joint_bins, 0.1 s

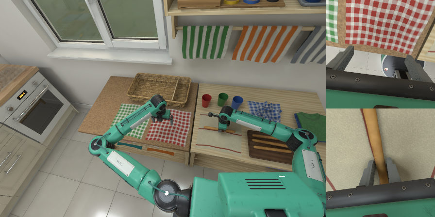R joints 79 15 -92 85 80 -84 -19, 600 4 17, 0 0 -100, 100 -2 0, 26. L joints 89 72 -80 115 93 -98 43, 495 391 185, 0 0 -100, 0 -100 0, 110. Torso joints 542. Base. Camera 19 180 1038, 55 22 -80, 23 -97 -11

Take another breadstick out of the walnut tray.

129 128 129 129 129 127 128 59 128 128 128 128 128 128 128 255 128 128 128 128
